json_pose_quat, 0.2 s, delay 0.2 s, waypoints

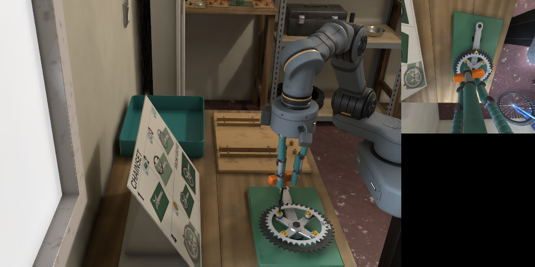R 427 213 168, 0 -1 -100, -66 -75 0, 27. Base. Camera 652 1112 799, -2 -87 -49, -100 1 2
{"arm": {"position": [0.427, 0.213, 0.168], "rotation": [0.002, 0.935, -0.354, 0.001], "gripper": 0.027}, "base": [0.000, 0.000, 0.000]}

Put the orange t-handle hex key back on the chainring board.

{"arm": {"position": [0.427, 0.213, 0.177], "rotation": [0.002, 0.935, -0.354, 0.002], "gripper": 0.000}, "base": [0.000, -0.001, 0.000]}
